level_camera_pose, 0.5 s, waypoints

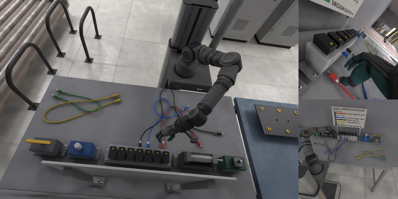R 160 752 226, 0 99 -17, -100 0 -1, 29, tips 13 19 104, 20 60 106, 5 60 105. Base. Camera 825, 9 85 52, 99 -11 0
R540688307500599483400500499029t500500500i500500500m500500500 B500500500

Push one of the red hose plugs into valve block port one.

R540683308500599483400500499029
